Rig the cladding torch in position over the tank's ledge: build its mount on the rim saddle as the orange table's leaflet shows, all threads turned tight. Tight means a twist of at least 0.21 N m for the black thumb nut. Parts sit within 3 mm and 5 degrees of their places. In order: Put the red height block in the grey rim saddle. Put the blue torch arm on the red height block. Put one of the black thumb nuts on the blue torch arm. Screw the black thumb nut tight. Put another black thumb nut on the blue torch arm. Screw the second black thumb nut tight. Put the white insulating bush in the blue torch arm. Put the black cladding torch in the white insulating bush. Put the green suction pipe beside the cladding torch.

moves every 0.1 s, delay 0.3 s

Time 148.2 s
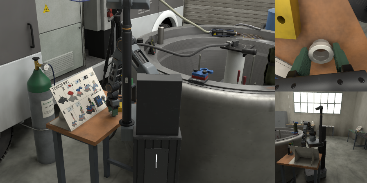C526 R462777745500600500549500413049e487648725

hold
hold
R500500500
hold
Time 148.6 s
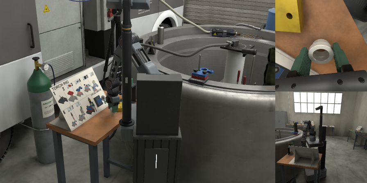C526 R462770744500600500549500413049e491644721

R504493501
R509483505
R519474510
R529468515
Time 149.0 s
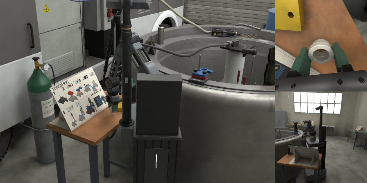C526 R462770744500600500549500413049e492643721

R536467518
R540468520
R542470520
R543471520
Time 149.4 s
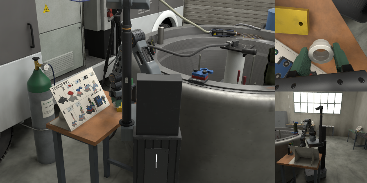C526 R471758750499600500549500413049e504635717

R544471520
R544472519
R545473519
R546474519
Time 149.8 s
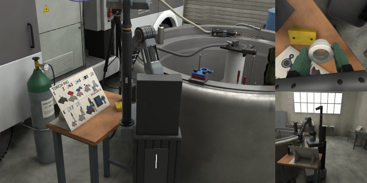C526 R489745759499600500549500413049e517629712

R546475518
R546475517
R547475517
R548476516
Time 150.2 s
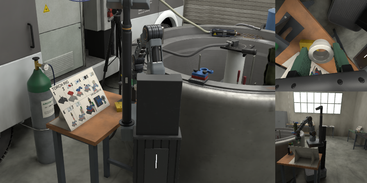C526 R507734767499600500549500413049e526627707

R549476515
R549476514
R549477513
R550478513
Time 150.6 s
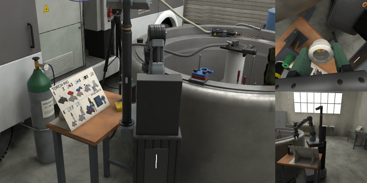C526 R527724774499600500549500413049e530626704

R551479512
R552480511
R551481510
R552481509
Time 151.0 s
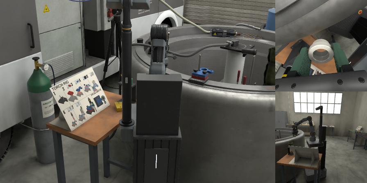C526 R550713781499600500549500413049e534627706

R553482507
R553483506
R553485505500501499500
R553486504
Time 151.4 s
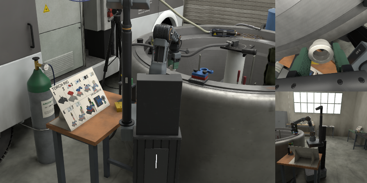C526 R569706785499600500549500413049e540629711

R554489503
R554492503
R554497502
R551504501
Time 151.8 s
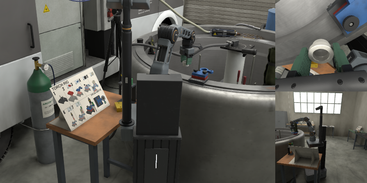C526 R591699788499600500548500413049e549633718

R541512501
R526519501
R513518501
R504510500
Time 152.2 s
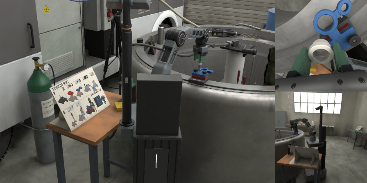C526 R613699789499600500548500413049e561641725

R501504500
hold
hold
hold
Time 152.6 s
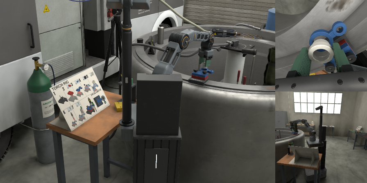C526 R618705789500600500548500413049e563643726

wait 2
R500503500500500501500
R499506499
R500507499
R500505500
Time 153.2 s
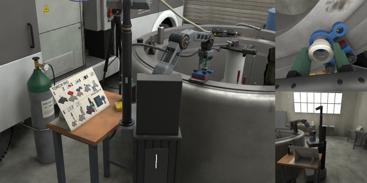C526 R618706790500600500548500413049e564643726

R500505500
R500505500
R500507500
R500510500
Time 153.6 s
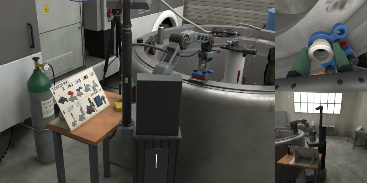C526 R618709789499600500548500413049e564643726

R500509500
R500505500
R499502500
hold
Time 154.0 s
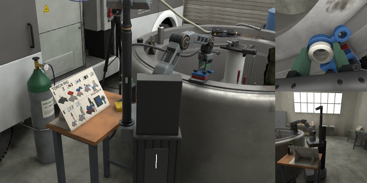C526 R618712789499600500548500413049e564644727

hold
hold
R500500500500500500512
hold
hold
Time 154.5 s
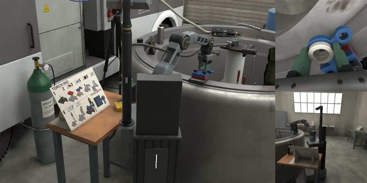C526 R618712789499600500548500413049e564644727

hold
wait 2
R500497500
R500490500
R492482501501497500500
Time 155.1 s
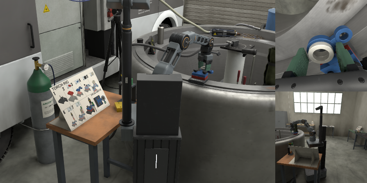C526 R618712789499600500548500413061e564644727

R477475503501491501500
R461476505501486501492
R451482507501483500500
R447489507501483500500
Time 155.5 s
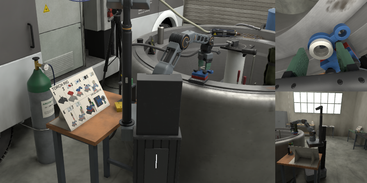C526 R616707790499600501551501414061e561641725

R445492507502483501500
R444495507502483501500
R444497507501483501500
R444498508501483500500
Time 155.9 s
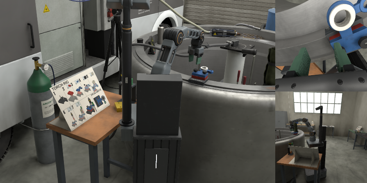C526 R595700791498600502570503429053e550634720

R445499508502483500500
R444500507502484501500
R444501507502484501500
R444502506502483500500
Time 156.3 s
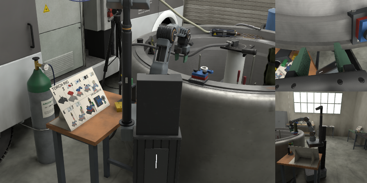C526 R571699794498600504586504448053e540630715

R445503506502483500500
R445503506502483500500
R445504507502483500500
R445505507502483500500
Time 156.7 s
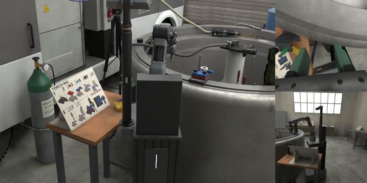C526 R548699795497600506596505471053e534628712

R444507506502483500500
R445507506502483500500
R445508507502484500500
R445510508502484500500
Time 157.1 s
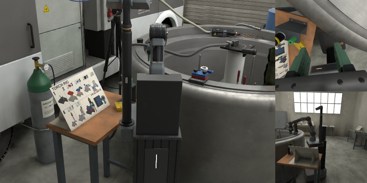C526 R524701797495600508600505496053e529628712

R445512508502483499500
R447514507503483499500
R449517507503484499500
R457519506502486500500
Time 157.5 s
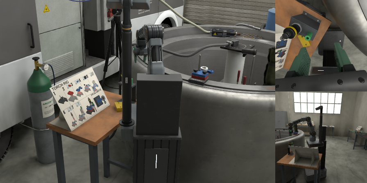C526 R498706799494599510597503523053e522630717

R470521505502488500500
R483517503501492500500
R493510501
R498504501501499500500
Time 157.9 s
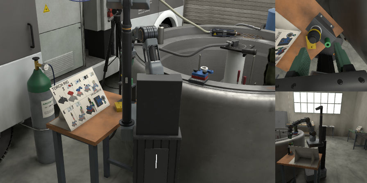C526 R480713801493599512590501543053e515634722

hold
hold
hold
R501507501
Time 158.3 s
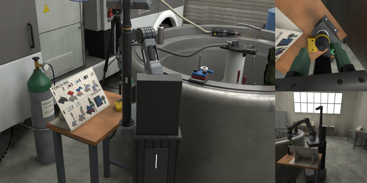C526 R478716801493599512589500546053e514635724

R501515501
R501524501
R500528500
R500530500500500501500
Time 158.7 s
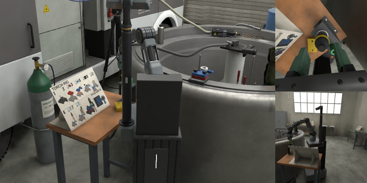C526 R478718801493599512589500546053e514635725

R500529500
R501521500
R500513499
R500505500500500500500
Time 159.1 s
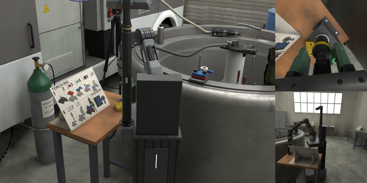C526 R478731801492599512589501546053e512638729

R500502500
hold
R500500500500500500460
R500500500500500500460
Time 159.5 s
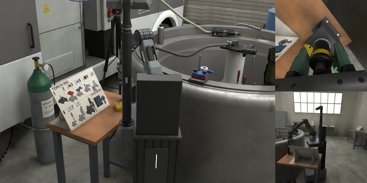C526 R478735801492599512589501546053e511639730

R500500500500500500460
hold
R500499500500500500460
R501500500500500500463
R500499500
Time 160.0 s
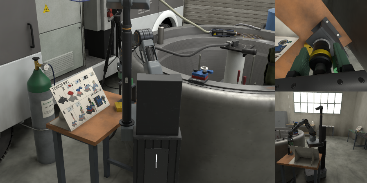C526 R478735801492599512589501546041e511639730

R500496500
R500490500
R500480500
R501475500
R501480500
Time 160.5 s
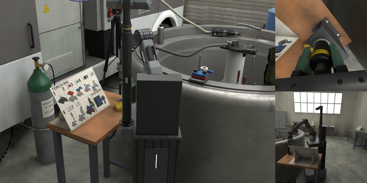C526 R478734801493599512589501546037e511639730

hold
hold
hold
hold
